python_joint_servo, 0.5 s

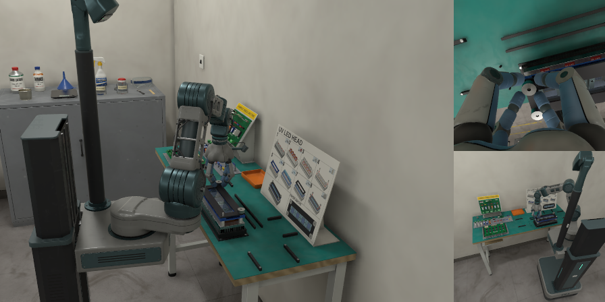R joints 25 -88 18 105 0 57 -157, 385 263 99, 0 0 -100, -78 -63 0, 30, tips 0 -25 157, 25 0 157, 0 25 157, -24 0 157. Torso joints 537. Base. Camera 92 -1200 792, 20 91 -36, 98 -20 3
arm.servo_j([0.440, -1.528, 0.319, 1.826, -0.003, 0.995, -2.731])
arm.gripper.move(0.030)
arm.move_thumb(0.000, -0.025, 0.157)
arm.move_index(0.025, 0.000, 0.157)
arm.move_middle(0.000, 0.025, 0.157)
arm.move_ring(-0.024, 0.000, 0.157)
torso.move(0.537)
base.move(0.000, 0.000, 0.000)

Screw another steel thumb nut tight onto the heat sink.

arm.servo_j([0.432, -1.519, 0.316, 1.832, -0.002, 0.992, -2.467])
arm.gripper.move(0.016)
arm.move_thumb(0.000, -0.019, 0.157)
arm.move_index(0.017, 0.000, 0.157)
arm.move_middle(0.000, 0.016, 0.157)
arm.move_ring(-0.017, 0.000, 0.157)
